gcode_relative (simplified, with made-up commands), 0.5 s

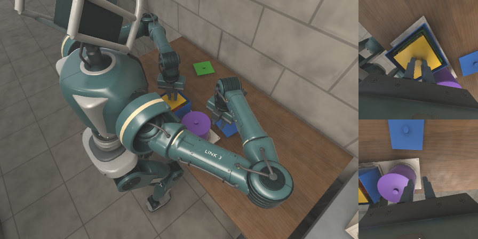R 310 -262 163, 0 0 -100, 13 -99 0, 24. L 266 -16 138, 0 1 -100, 66 -75 -1, 17. Base. Camera -61 -502 811, 34 45 -83, 78 -62 -2

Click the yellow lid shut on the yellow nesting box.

T2 G91 G1 X-0.8 Y0.5 Z-1.9 A0.0 B0.0 C0.0 S11.3
